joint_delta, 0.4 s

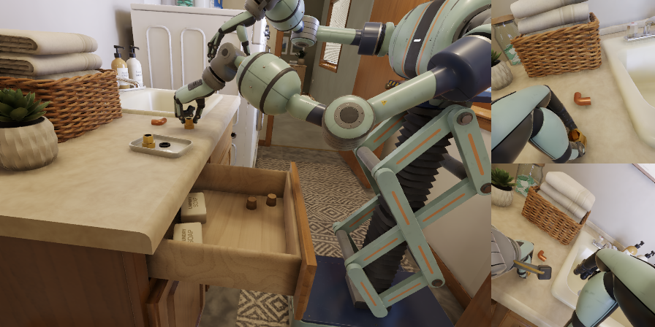R joints 91 16 -74 86 -125 92 -116, 633 -5 359, 0 0 -100, 100 0 0, 96, tips 15 -12 123, 21 106 124, 4 106 125, -13 107 122. L joints 54 12 -37 74 19 -77 59, 734 99 196, 13 -31 -94, -93 -36 -1, 8, tips 15 -30 125, 15 -63 126, 7 -44 74, -10 -40 66. Torso joints 399. Camera 511 805 403, 6 -90 -42, -99 -10 7

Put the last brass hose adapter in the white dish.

L504500501501502495499492t501485496i502514495m500500495r500500495
